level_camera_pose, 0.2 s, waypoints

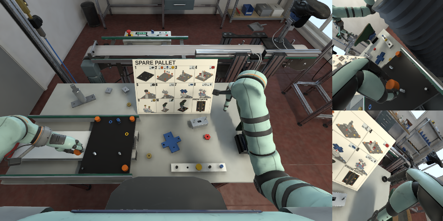R 251 477 383, 0 100 0, 34 0 94, 81, tips 13 -10 103, 18 89 104, 3 90 105. L -336 547 189, 0 100 0, -99 0 -11, 9, tips 13 -24 104, 13 -54 105, 6 -38 53. Base. Head 0 54. Camera 718, 0 82 57, 100 0 0
R563619346500600500534500594081t500500500i500500500m500500500 L416637297500600500401500489009t500500500i500500500m500500500 B500500500 E500500

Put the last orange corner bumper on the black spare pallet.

L414645289500600499400500496000t501489497i502512496
